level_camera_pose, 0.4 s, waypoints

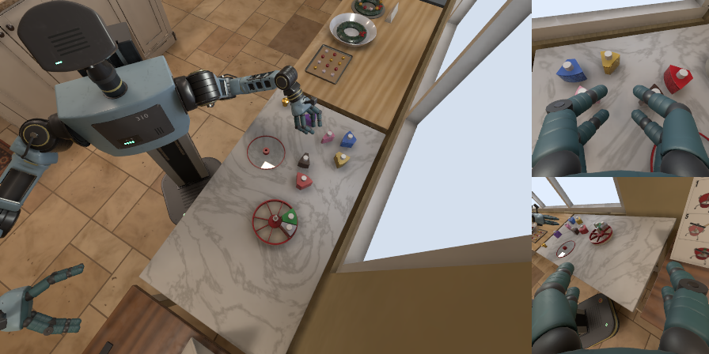R -454 647 -45, 83 53 19, 2 30 -95, 112, tips 19 -66 131, 19 66 131, -19 66 131, -19 -66 131. L 198 804 559, 53 68 -50, -68 0 -73, 31, tips 19 23 131, 19 -24 131, -19 -23 131, -19 23 131. Base. Camera 946, 1 92 39, 100 -1 0
R387662239583553519502530405112t500500500i500500500m500500500r500500500 L550701390553568450432500427031t500500500i500500500m500500500r500500500 B500500500

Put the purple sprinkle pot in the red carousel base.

R387662239583553518502530405112 L557705416571568485479500402031
